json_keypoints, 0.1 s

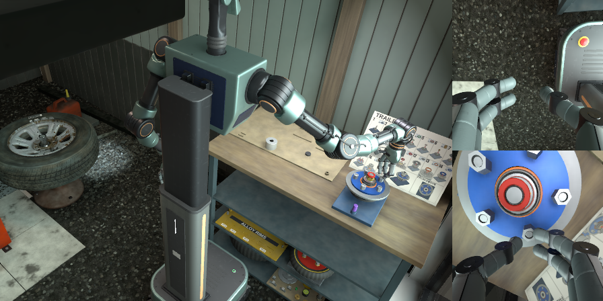R 508 -588 1004, 0 0 -100, 79 61 0, 12, tips 0 -15 146, 12 15 146, -12 14 146. L 104 330 659, -2 12 -99, -8 -99 -12, 30, tips 0 24 145, 12 -23 147, -12 -23 147. Base. Camera -889 -731 2028, 64 45 -62, 61 -79 6
{"right": {"points": [508.4, -588.1, 1123.6, 495.3, -597.8, 1003.6, 521.1, -578.1, 1003.6], "thumb": [0.0, -15.1, 145.6], "index": [11.5, 14.9, 146.3], "middle": [-11.5, 13.9, 146.3]}, "left": {"points": [106.3, 315.3, 778.5, 102.1, 305.5, 656.4, 106.3, 354.5, 662.4], "thumb": [0.0, 24.0, 145.4], "index": [11.5, -22.7, 146.7], "middle": [-11.5, -22.7, 146.7]}, "base": [0.0, 0.0, 0.000]}

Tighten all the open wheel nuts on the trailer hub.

{"right": {"points": [507.6, -587.6, 1124.1, 494.5, -597.5, 1004.1, 520.6, -577.5, 1004.1], "thumb": [0.0, -15.4, 145.7], "index": [11.5, 15.1, 146.2], "middle": [-11.5, 14.1, 146.3]}, "left": {"points": [106.2, 315.5, 778.3, 102.1, 305.7, 656.3, 106.2, 354.8, 662.3], "thumb": [0.0, 24.3, 145.5], "index": [11.5, -23.0, 146.8], "middle": [-11.5, -23.0, 146.8]}}
